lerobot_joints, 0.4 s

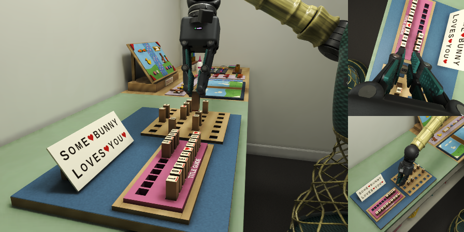R joints 121 20 65 101 -65 -49 7, 727 150 928, 16 38 -91, 91 -42 -1, 15. Torso joints 462. Camera 866 703 1036, -16 -94 -30, -99 16 1
{"j1.pos": 121.5, "j2.pos": 19.8, "j3.pos": 65.5, "j4.pos": 101.0, "j5.pos": -64.6, "j6.pos": -49.0, "j7.pos": 7.0, "grip.pos": 13, "t1.pos": 461.7}

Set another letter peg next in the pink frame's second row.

{"j1.pos": 115.8, "j2.pos": 9.5, "j3.pos": 67.8, "j4.pos": 84.8, "j5.pos": -62.6, "j6.pos": -51.4, "j7.pos": 2.1, "grip.pos": 7, "t1.pos": 461.8}
